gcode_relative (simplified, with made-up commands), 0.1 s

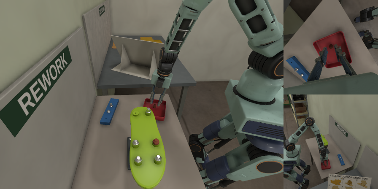R 439 -53 55, 13 -1 -99, -99 5 -13, 30. Base. Camera 345 608 576, 21 -78 -58, -96 -28 2

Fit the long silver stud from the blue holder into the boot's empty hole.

G91 G1 X11.7 Y4.8 Z9.4 A0.2 B-1.8 C0.1 S29.6
